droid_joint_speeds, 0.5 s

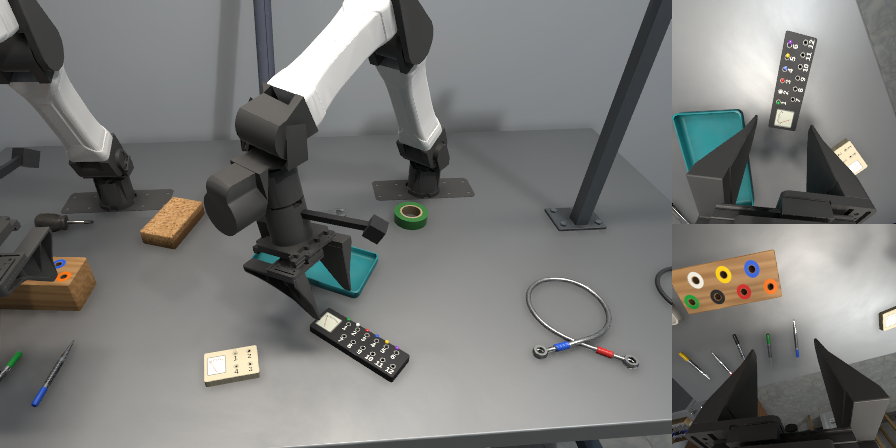R joints -1 26 71 84 86 3, 399 -295 128, -2 6 -100, 7 100 6, 75. L joints 44 29 86 65 105 -88, 403 90 61, 18 19 -97, 74 -67 1, 66. Camera 868 60 548, -79 6 -61, 8 100 0

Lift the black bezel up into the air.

[0.00, 0.00, 0.00, 0.00, 0.00, 0.00, 0.00, -0.01, 0.13, 0.14, -0.22, 0.01, -0.04, 0.12]
